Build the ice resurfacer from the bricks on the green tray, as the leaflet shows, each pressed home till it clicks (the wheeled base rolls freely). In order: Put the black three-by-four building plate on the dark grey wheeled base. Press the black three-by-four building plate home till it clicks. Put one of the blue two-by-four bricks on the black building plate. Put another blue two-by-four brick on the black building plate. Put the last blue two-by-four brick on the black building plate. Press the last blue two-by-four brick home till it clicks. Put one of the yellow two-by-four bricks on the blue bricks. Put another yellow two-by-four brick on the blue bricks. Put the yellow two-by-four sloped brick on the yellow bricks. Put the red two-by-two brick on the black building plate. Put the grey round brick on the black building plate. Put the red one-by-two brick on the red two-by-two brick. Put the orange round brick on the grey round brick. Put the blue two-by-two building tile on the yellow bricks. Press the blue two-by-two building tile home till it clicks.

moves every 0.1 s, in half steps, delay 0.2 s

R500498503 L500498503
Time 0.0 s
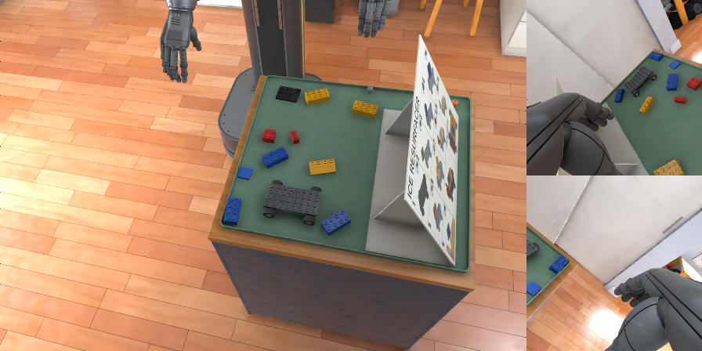C558 R438670436500600500470500404080t513490603i518589604m503590605r489590602l476588586e388614509 L538666458499600500530500596081t513510603i518411604m503410605r489410602l476412586e592653531

hold
Li501500500r500509501l500502501
Lm501500500r500536496l502520506
L497498502i502500500m502500500r502553473l505545497
Lr502543457l506551473
Lr502519463l503531461
Ll501509472
Ll500500487
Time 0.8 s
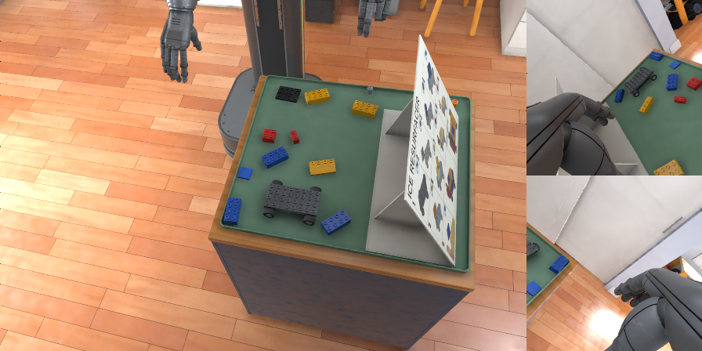C558 R438670436500600500470500404080t513490603i518589604m503590605r489590602l476588586e388614509 L538666458499600500529500596081t513510603i520411604m505410605r491466569l482465572e592653531

Li500501500r500499496l501500495
L512492503498498501500t500494501i500509501m500506500
L534482501498494504500t500489501i500514501m500512500
L564472498497488510500t500488501i500514500m500512500e503508533
L592464494496482514500t500488500i500512500m500512500e503510543
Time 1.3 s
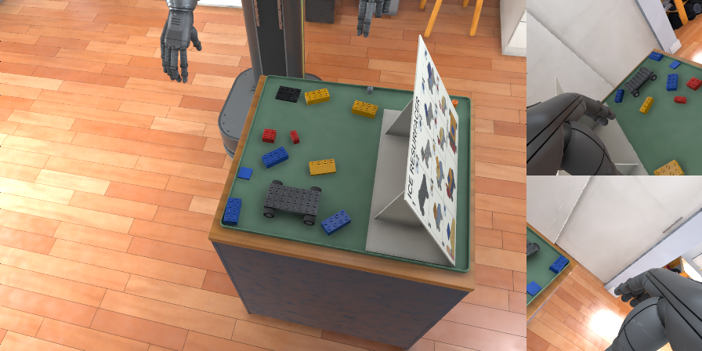C558 R438670436500600500470500404080t513490603i518589604m503590605r489590602l476588586e388614509 L539666458499600500529500596079t513507604i520417605m505414605r491466556l482468551e592653532

L615462491494478518500t500488500i500512500m500512500e501510543
L627462489492476519500t500488500i500512500m500512500e500512538
L634468486492474519500t500488500i500505500m500512500e499512531
R497500502 L637474483492474519500t500495500i500504500m500505500e498516517
L639482479492474519500t500497500m500504500e498516504
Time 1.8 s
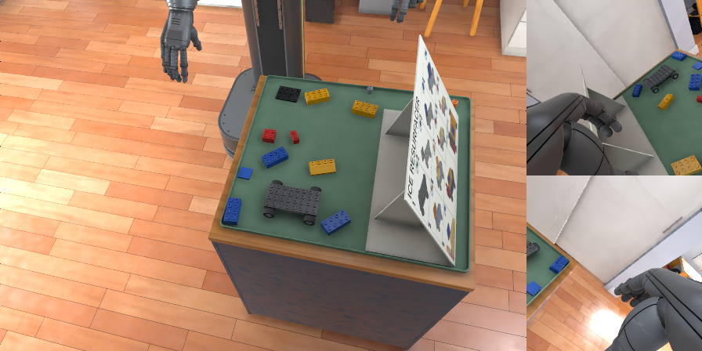C558 R438670436500600500470500404080t513490603i518589604m503590605r489590602l476588586e388614509 L559659455488599496516506599040t513488605i520438605m505434605r491466556l482468550e592656540

L639488477489474519500t500501500i500501500m500501500
L640498474488474517500t500492499i500504500m500505499r500500499l500500499
L639504472488474517500t500498500i500501500m500501500
L637512471488472517500t500494499i500503499m500503499e499508476
L633520469487474516500t500501500i500499500m500499500e498508468
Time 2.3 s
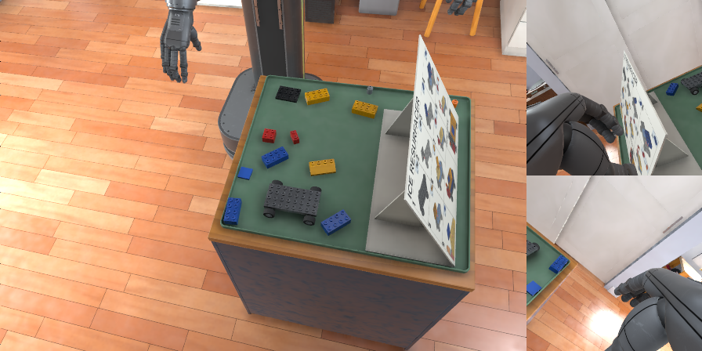C558 R438670436500600500470500404080t513490603i518589604m503590605r489590602l476588586e388614509 L587656449476596487497513599027t513481604i520441605m505441605r491466556l482467550e592658540

L620526469487474513500l500500501e500502467
L606528470489478511500
L587528475492480509500
L568526480492484506500
L544518485492488503500e498504478
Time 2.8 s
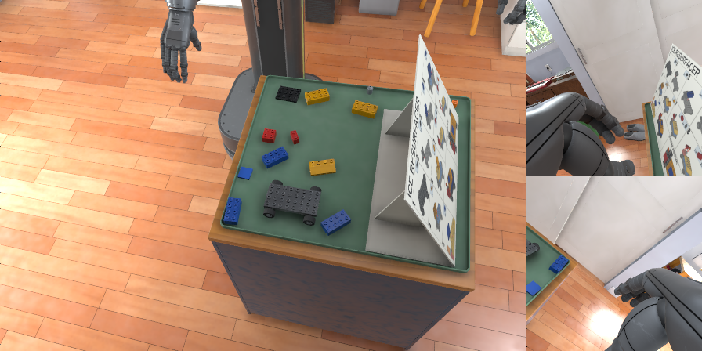C558 R438670436500600500470500404080t513490603i518589604m503590605r489590602l476588586e388614509 L611661442468591475479519596027t513481604i520441605m505441605r492466555l482467550e591659534

L524510491e498508484
hold
hold
hold
hold
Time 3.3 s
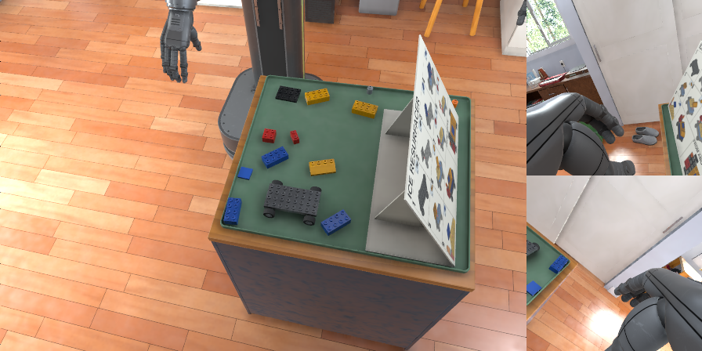C558 R438670436500600500470500404080t513490603i518589604m503590605r489590602l476588586e388614509 L619664439467590470473521594028t513481604i520441605m505440605r492466555l482467550e591660531

hold
hold
L498496504
L497496505
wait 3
L494496505
L477496513503496498500
L456500522508490497500
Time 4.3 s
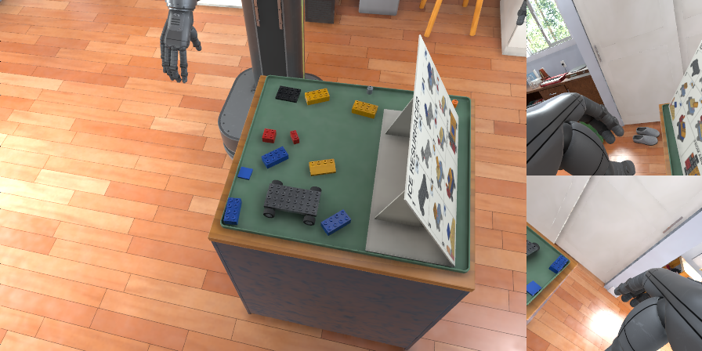C558 R438670436500600500470500404080t513490603i518589604m503590605r489590602l476588586e388614509 L619664439468590470473522594028t513481604i520441605m505440605r492466555l482467550e591660532

L438528531511482494500
L430560535512476493500
L435594531514472492500e486556562
L446614525517470492500e484552551
L458628518518470494500e480556533
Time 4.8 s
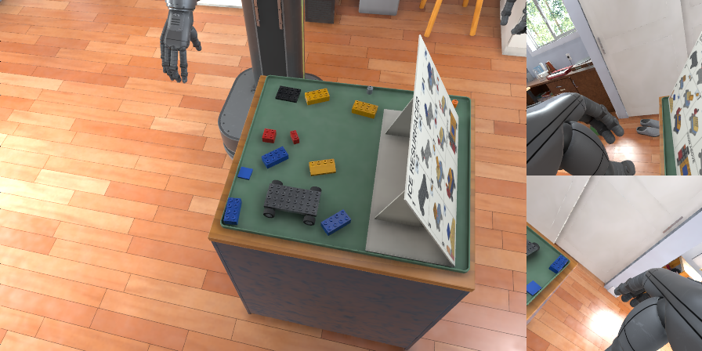C558 R438670436500600500470500405080t513490603i518589604m503590605r489590602l476588586e388614509 L610669444474592472464517592028t513481604i520441605m505440605r492466555l482467550e590667542

L469634512518470494500e481548525
L476638509518470494500
L482638506519470495500
L487634506519470495500
L489628506519472495500
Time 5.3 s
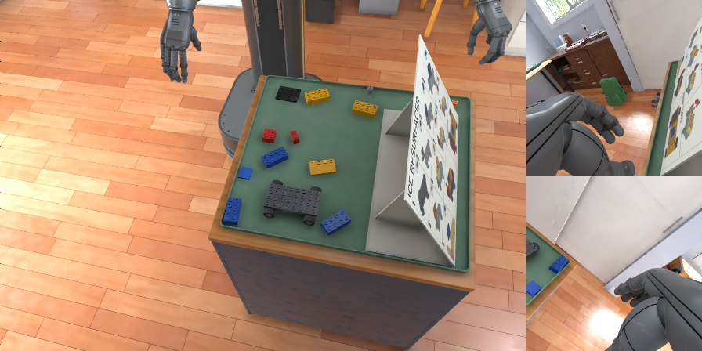C558 R438670436500600500470500404080t513490603i518589604m503590605r489590602l476588586e388614509 L603696447484597480446509584028t513481604i520441605m505440605r492466555l482467550e587676548

L492614503518476496500e498508484
L495596504513480497500e501504482
L498574504509486498500
L498554504506490498500
L498530501
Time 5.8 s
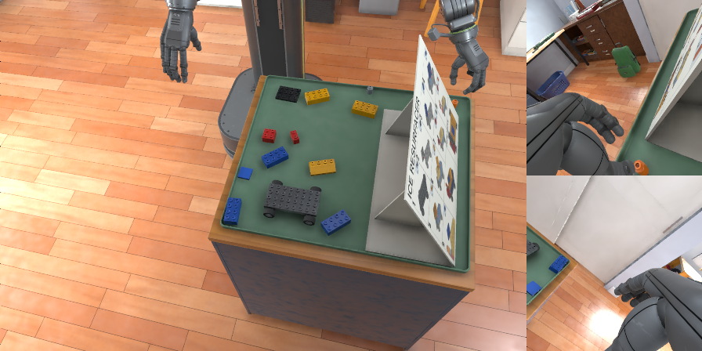C558 R438670436500600500470500404080t513490603i518589604m503590605r489590602l476588586e388614509 L602720447489599489432501573028t513481604i520441605m505440605r492466555l482467550e586678545

L498514501
hold
hold
hold
L500512503
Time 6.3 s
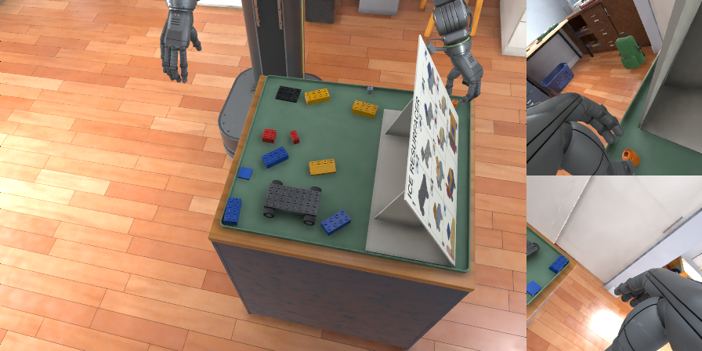C558 R438670436500600500470500405080t513490603i518589604m503590605r489590602l476588586e388614509 L602726447490599491430500571028t513481604i520441605m505440605r492466555l482467550e586679544

L501524504t500498500i500503500m500502500
L501532504498500501500t500496500i500505500m500504500
L500530503t500496500i500505500m500504500
L500522503t500496500i500505500m500504500
L498512501t500496500i500505500m500504500
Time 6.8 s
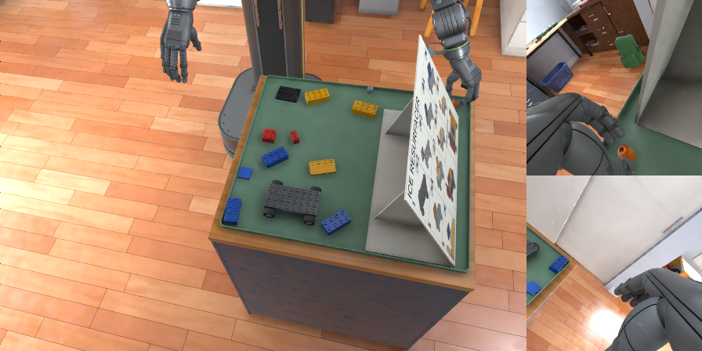C558 R438670436500600500470500404080t513490603i518589604m503590605r489590602l476588586e388614509 L602730448490599490430500571021t513478604i520445605m505444605r492466555l482467550e585680545

Li500505500m500504500
Lt500497500i500506500m500504500
Lt500497500i500506500m500504500
Lt499500500i500502499m500501500
Lt500496499i499502499m500501499l500500499
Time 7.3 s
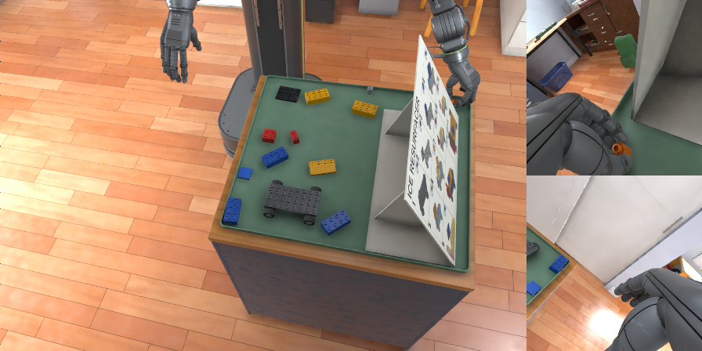C558 R438670436500600500470500404080t513490603i518589604m503590605r489590602l476588586e388614509 L602732447490599490430500571011t513474604i520452606m505449605r492466555l482467550e585681544

Lt501491497i499503498m500503498r500500498l501500498
L500494503t501488496i499505498m500504498
L500488503r500500498l501500498
L500480503i499506498m500505498r500500498l501500498
L497474502m500506498r500500498
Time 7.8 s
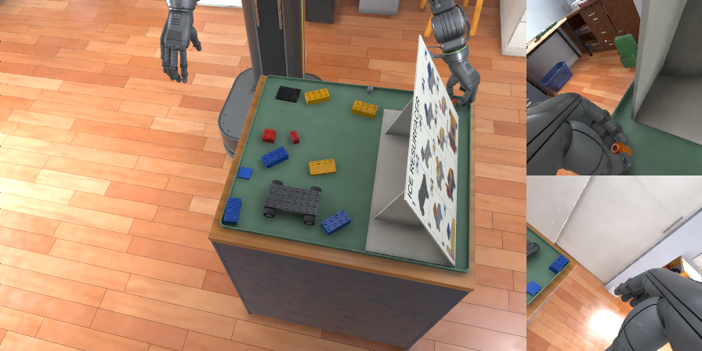C558 R438670436500600500470500404080t513490603i518589604m503590605r489590602l476588586e388614509 L602731448490599490430500571009t513472604i520452605m505449605r492466553l483467548e585681544

L497466502r500500498l500500498
L498460501r500500498l500500498
L500462503
L500468503r500500498l500499498
L498478501
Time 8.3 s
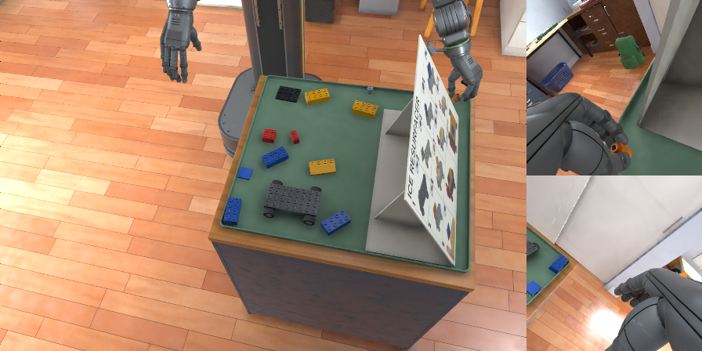C558 R438670436500600500470500404080t513490603i518589604m503590605r489590602l476588586e388614509 L602725448490599490430500571008t513472604i520454605m506449605r492466550l482467545e586680545

L498486501
Lt502490497r500499498l500499499
hold
hold
L515488522502508499500
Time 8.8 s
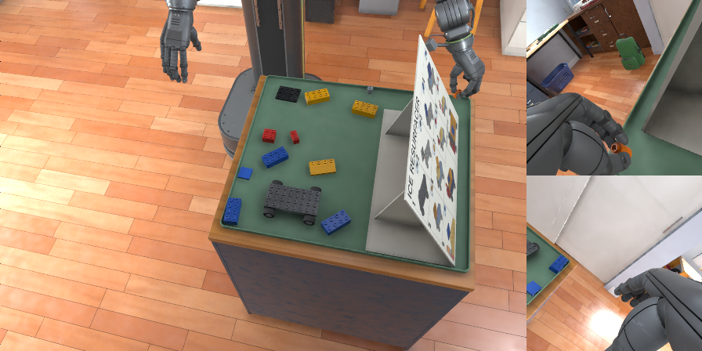C558 R438670436500600500470500404080t513490603i518589604m503590605r489590602l476588586e388614509 L602723448490599490430500571008t513472604i520454605m506449605r492466548l482466543e586679545

L527476545500518497500
L531460575500532497500t501490497r500499500l500499499e485512565
L520448594502540496500e472528578
L474448589502546496500e468530576
L424456568501550494500e472520565
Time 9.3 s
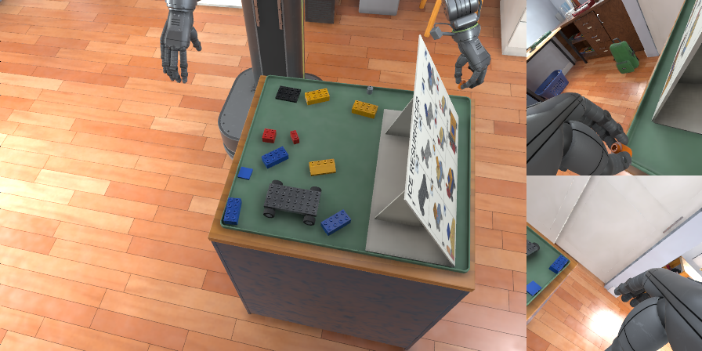C558 R438670436500600500470500404080t513490603i518589604m503590605r489590602l476588586e388614509 L606718457490599492440500580008t513472604i520454605m506449605r492465547l482465543e584681554

L382472535501552494500e482508542
L361486505501552494500e494500518
L352498484502552496500
L351506472502552496500
L351512462500552497500
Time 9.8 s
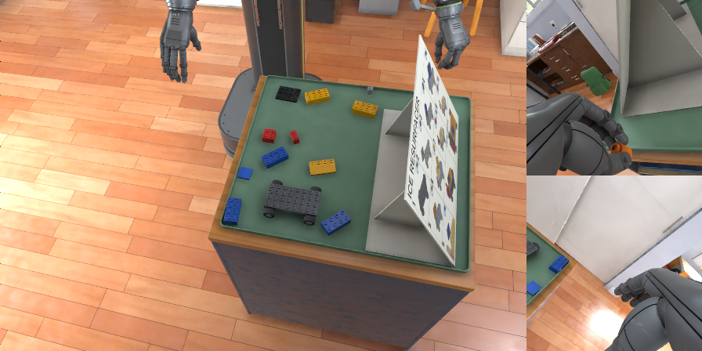C558 R438670436500600500470500405080t513490603i518589604m503590605r489590602l476588586e388614509 L586713464492600496471502596008t513472604i520454605m506449605r492465547l482465542e581683562

L351516457500552497500
L354520450499552498500
L355524446498552497500
L357526442498552497500e527468395
L360528439498552497500
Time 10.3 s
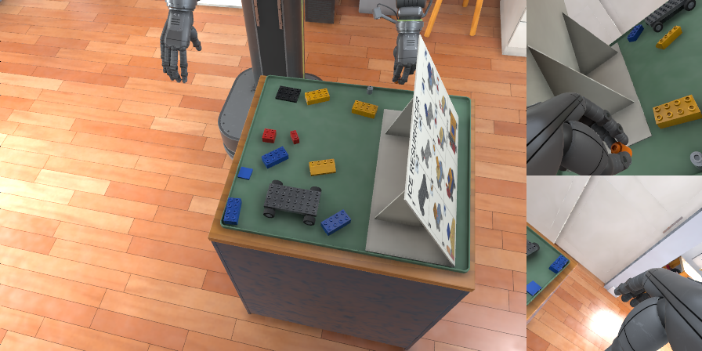C558 R438670436500600500470500405080t513490603i518589604m503590605r489590602l476588586e388614509 L557716455494600498506502600008t513472604i520454605m506449605r492465547l482465542e584682550

L361532437498552497500
L365534436498552497500i499504499m499507497r499499499
L380534439498548497500e492450361
L399532442496542498500e470504391
L412528447496538498500
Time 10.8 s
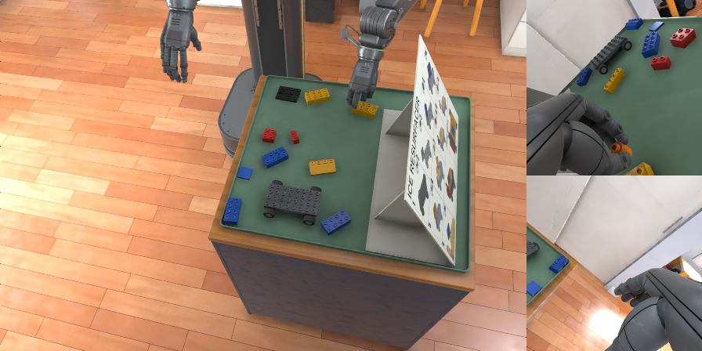C558 R438670436500600500470500405080t513490603i518589604m503590605r489590602l476588586e388614509 L529723442496600499541502591008t514472604i520453605m505450605r491464547l482465542e587671523

L418526450496536498500
L433526461496528498500
L456530476
L477526490
L492518499
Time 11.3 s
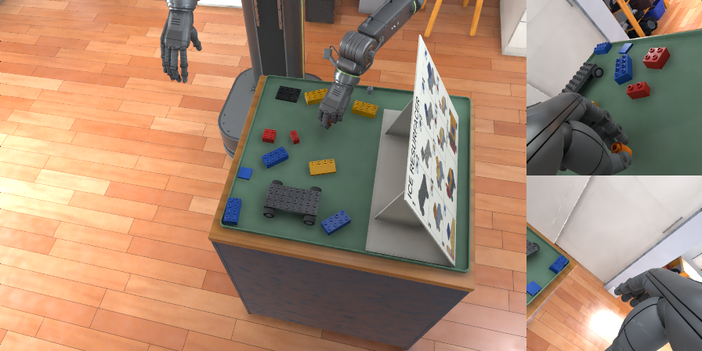C558 R438670436500600500470500404080t513490603i518589604m503590605r489590602l476588586e388613509 L515729433497600498559503580008t514472604i520453605m505450605r491464547l482465542e577682511

hold
Lt500491497m500506497
L498500501t500496499i499502499m500503499
Lt500501500i500499500m500499500
hold
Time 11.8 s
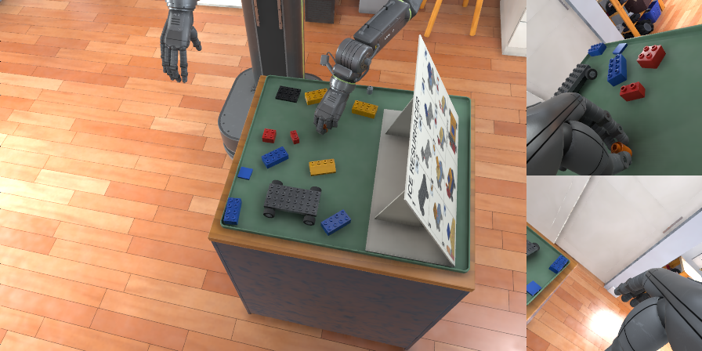C558 R438670436500600500470500404080t513490603i518589604m503590605r489590602l476588586e388613509 L514732433497600498560504580008t514472604i520453605m505450605r491464547l482465542e576684510

Lt500501500i500498500m500498500
Lt500502500i500498500m500498500
Lt500503500i500496500m500497500
L500498503500502500500t500507500i500489500m500493500r500500501l500501501
Lr500502505l500502504
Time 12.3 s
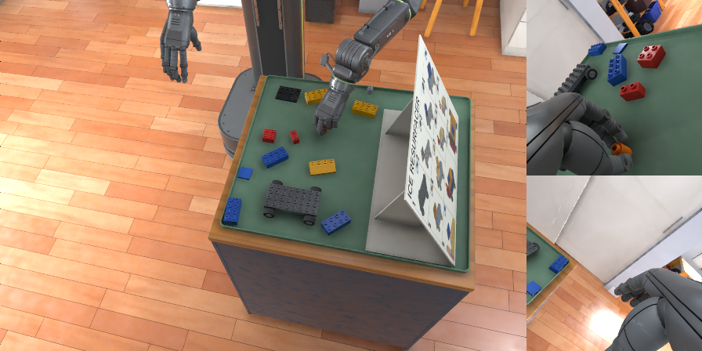C558 R438670436500600500470500404080t513490603i518589604m503590605r489590602l476588586e388613509 L514732433497600497560504580014t513475604i520450605m505447605r491464547l482465542e576684510

Lt499504500r500501504l501503504
Lr500501506l501501505
hold
Lr500501503
L498492501l500500501
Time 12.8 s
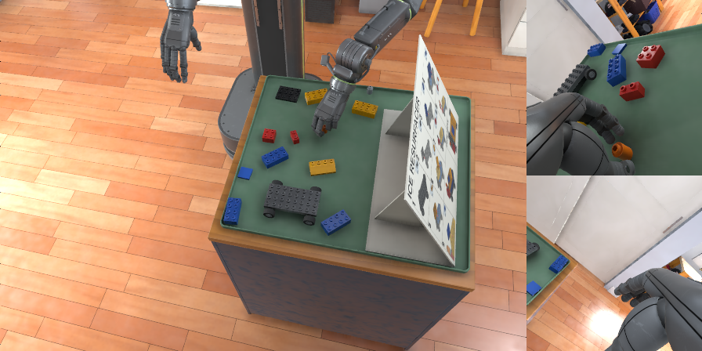C558 R438670436500600500470500404080t513490603i518589604m503590605r489590602l476588586e388613509 L514732433497600498561504579028t513481604i520440605m505440605r491466553l482467548e576684510

L498486501r500500501l500500501
L500472503l500500501
L498456504
L498438504
L500420503
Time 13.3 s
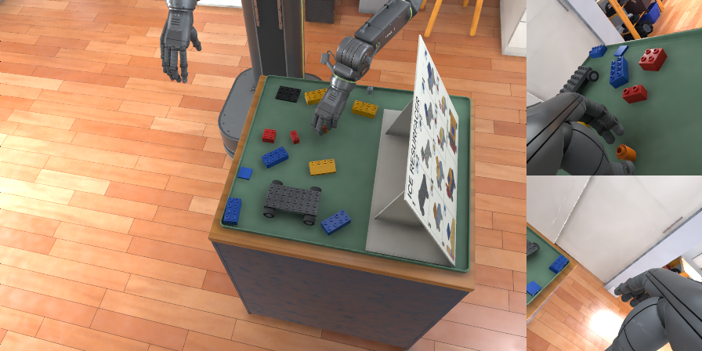C558 R438670436500600500470500404080t513490603i518589604m503590605r489590602l476588586e388613509 L514728433497600498561504579028t513481604i520440605m505440605r491466555l482467550e577682510

L500414503
L500418503
L498438504
L498460501
hold
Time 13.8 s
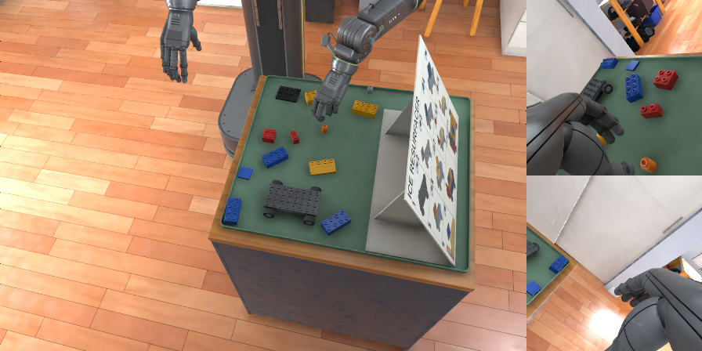C558 R438670436500600500470500404080t513490603i518589604m503590605r489590602l476588586e388613509 L514713433497600497561504579028t513481604i520440605m505440605r491466555l482467550e579675508

hold
L500498503
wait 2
Lt500501501i499498501m500501500
Lt500508502i498491502m500509495
Lt500518502i497481501m499518481
Lt500524499i496476498m500521466
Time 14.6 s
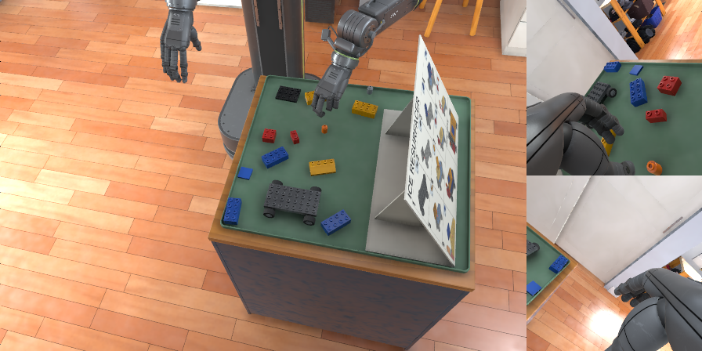C558 R438670436500600500470500404080t513490603i518589604m503590605r489590602l476588586e388613509 L514711433497600498561504579030t512482605i520438606m505441605r491466555l482467550e579675508

Lt500521497i495481496m502512466
Li495490497
Lm500501491
Li499498499m500500497
hold
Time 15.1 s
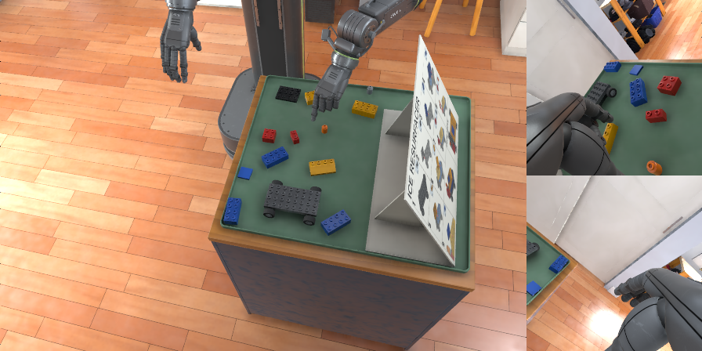C558 R438670436500600500470500404080t513490603i518589604m503590605r489590602l476588586e388613509 L514711433497600498561504579059t512509604i513413604m505463564r491466555l482467550e579675508

B499497503
B497488511
B494475522
B492463533
B490454542
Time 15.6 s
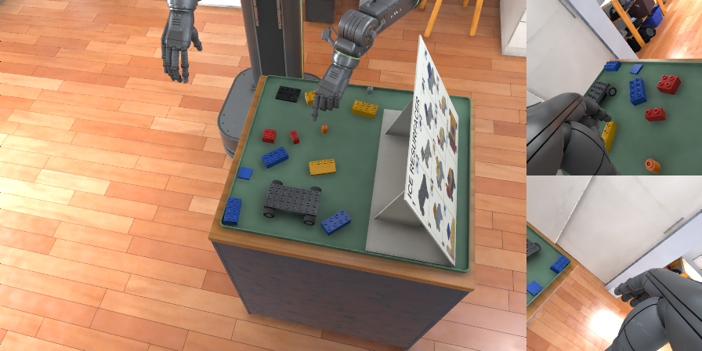C558 R439670437499600500472500404080t513490603i518589604m503590605r489590602l476588586e385613509 L515712435497600498559504581061t512511603i513411604m505463562r491466555l482467550e577675514

B489446549
B488441554
B488438557
B488437557
B488439555
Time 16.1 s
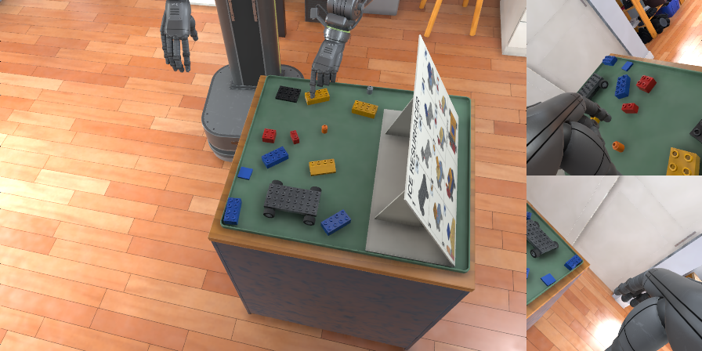C558 R437670446500600500490500401080t513490603i518589604m503590605r489590602l476588586e372613507 L512711458498600497544504590061t512511603i513411604m505463562r491466555l482467550e559675548

B488445551
B490452545
B492461536
B494472526
B496484515
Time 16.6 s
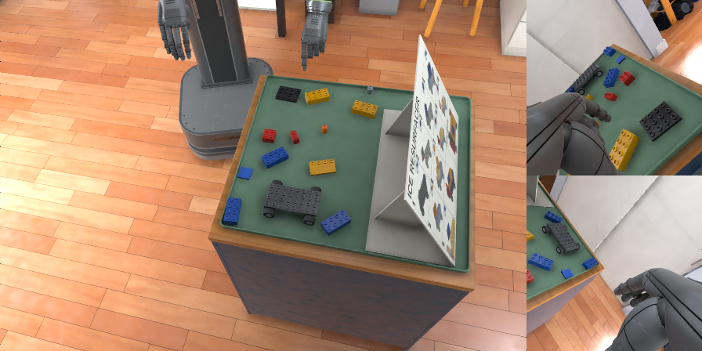C558 R434670456500600500509500400080t513490603i518589604m503590605r489590602l476588586e360614503 L506711482499600497526504596061t512511603i513411604m505463562r491466555l482467550e536675577

B499494506
B502496504
B505492508
B509486514
B513481520
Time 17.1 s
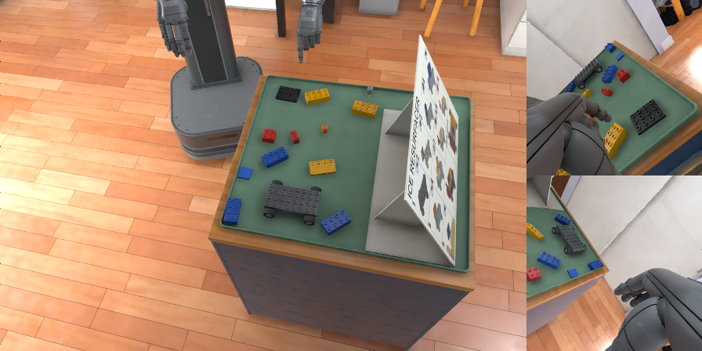C558 R435670457499600500513500401080t513490603i518589604m503590605r489590602l476588586e358614501 L505712486498600497522504598061t512511603i513411604m505463562r491466555l482467550e531675581

B516477525
B519472530
B523468535
B526464540
B529460544
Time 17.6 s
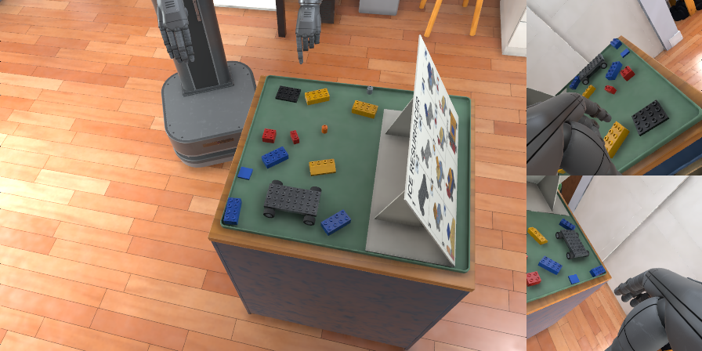C558 R436670450500600500522500403080t513490603i518589604m503590605r489590602l476588586e356614485 L503711485499600496513504599061t512511603i513411604m505463562r491466555l482467550e520675583

B531456547
B533454551
B536451555
B538448558
B540446560
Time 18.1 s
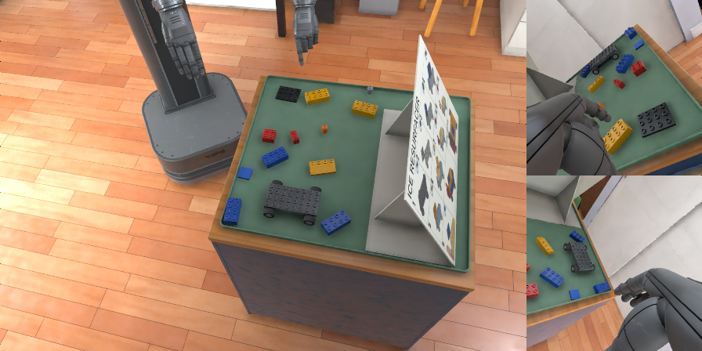C558 R441670437500600500539500408080t513490603i518589604m503590605r489590602l476588586e356614457 L501711484499600496495504600061t512511603i513411604m505463562r491466555l482467550e500675583

B541444561
B543443563
B543442565
B544441566
B544441566
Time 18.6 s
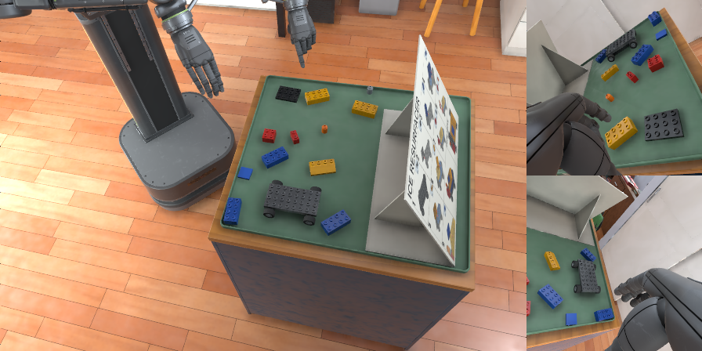C558 R451670422500600500559500420080t513490603i518589604m503590605r489590602l476588586e365614421 L499711481500600496472504596061t512511603i513411604m505463562r491466555l482467550e475675577

B544441565
B544441564
B543442564
L497498500 B542444563
B540446561
